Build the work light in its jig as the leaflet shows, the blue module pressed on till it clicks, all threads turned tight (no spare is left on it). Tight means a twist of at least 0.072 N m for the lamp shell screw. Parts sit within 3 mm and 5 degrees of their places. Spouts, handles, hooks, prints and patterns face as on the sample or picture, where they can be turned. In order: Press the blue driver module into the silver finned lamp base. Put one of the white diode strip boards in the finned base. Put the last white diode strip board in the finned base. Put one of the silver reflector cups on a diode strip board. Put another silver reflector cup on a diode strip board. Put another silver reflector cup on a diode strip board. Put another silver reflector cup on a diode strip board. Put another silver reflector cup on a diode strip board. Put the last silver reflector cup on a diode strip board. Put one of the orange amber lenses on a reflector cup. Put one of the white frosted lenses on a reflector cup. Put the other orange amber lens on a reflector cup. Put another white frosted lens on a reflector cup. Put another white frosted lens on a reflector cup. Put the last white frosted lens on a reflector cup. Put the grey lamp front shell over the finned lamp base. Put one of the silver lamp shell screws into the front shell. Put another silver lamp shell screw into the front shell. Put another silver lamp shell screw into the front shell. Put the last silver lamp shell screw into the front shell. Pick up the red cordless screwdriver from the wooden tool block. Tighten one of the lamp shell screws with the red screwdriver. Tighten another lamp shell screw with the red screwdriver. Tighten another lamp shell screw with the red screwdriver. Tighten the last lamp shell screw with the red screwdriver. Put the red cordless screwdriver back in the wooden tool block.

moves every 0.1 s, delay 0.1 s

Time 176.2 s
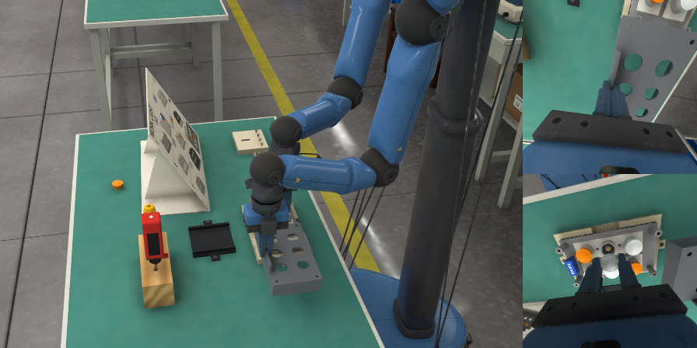C533 R514749592500600500521500402031e558698659 L502741538500600500598500521005e570704575

hold
hold
R504502501500501500500
R507506503
R506513503
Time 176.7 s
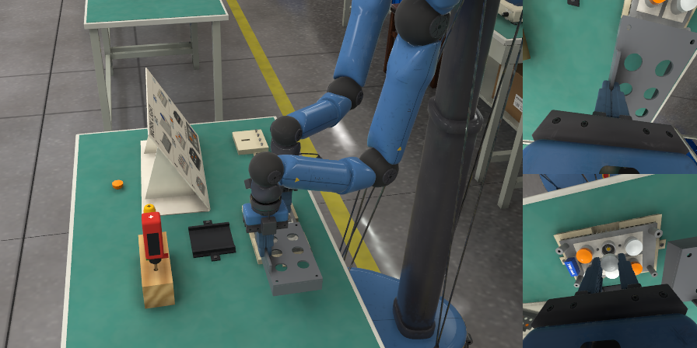C533 R515750593500600500520500402031e559698660 L502741538500600500598500520005e570705575

R503518502
R501515501
R501509500500500500507
R500504499
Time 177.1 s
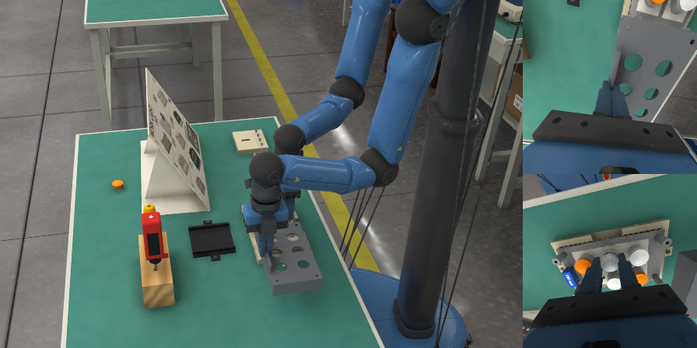C533 R517756593500600500520500402031e560699660 L502741538500600500598500520005e570704575

R500501500
hold
hold
hold
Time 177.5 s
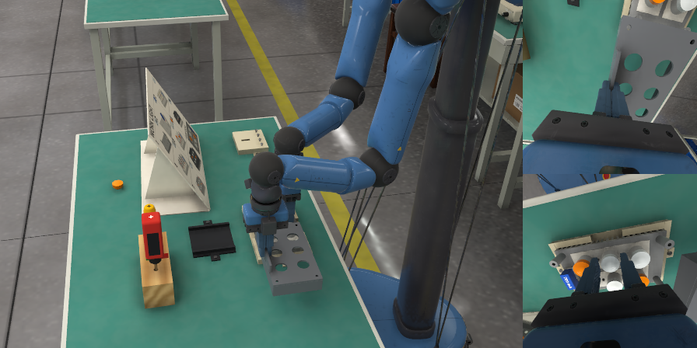C533 R517757593500600500520500402038e560699660 L502741538500600500598500520005e570705575

R500498500 L501500501
R500492500 L500500504
R500486501 L499499510
R499481506 L499499521
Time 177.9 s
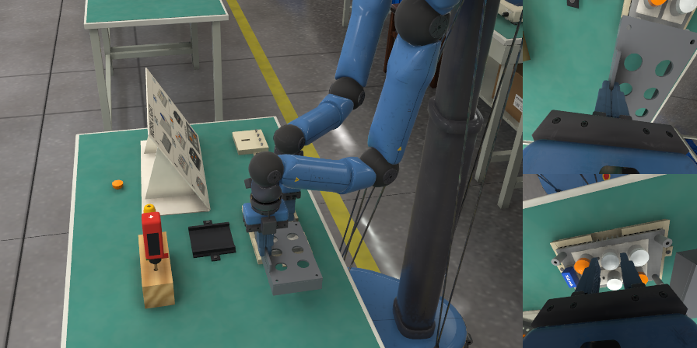C533 R516754593500600500520500402038e560699660 L502742540500600500598500520005e570705575

R498480514500500500479 L498499532
R496482527 L497499541
R494486540 L495499548
R493491546 L495500553
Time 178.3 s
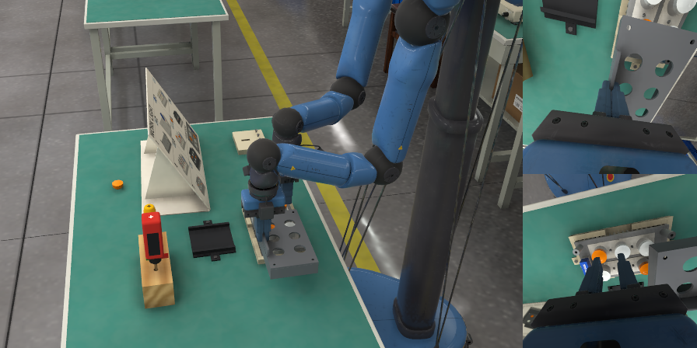C533 R514746605500600500520500402017e562702668 L500742557500600500598500521005e573705579

R493495548 L495500554
R493498548 L495499551
R493500548 L496500547
R492500548 L497500539
